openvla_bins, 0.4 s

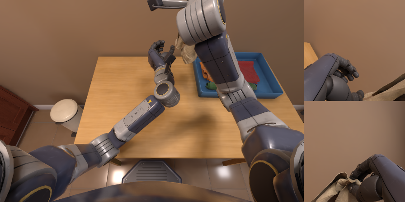R 149 -307 395, 25 -28 93, 22 -92 -33, 0, tips 17 42 123, 22 56 125, 5 55 125, -13 51 122, -27 52 109. L 60 -223 545, 52 -69 50, 85 45 -27, 29, tips 15 -25 124, 21 -68 126, 4 -69 125, -13 -69 122, -27 -71 109. Base. Head 0 60. Camera 1520, 0 -50 -87

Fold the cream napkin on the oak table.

128 128 128 128 128 128 0 128 128 128 128 128 128 128 128 128 128 128 128 128 128 128 131 124 131 128 127 126 76 128 128 128 128 128 128 128 128 128 128 128 128 128 128 128 128 128 128 128 128
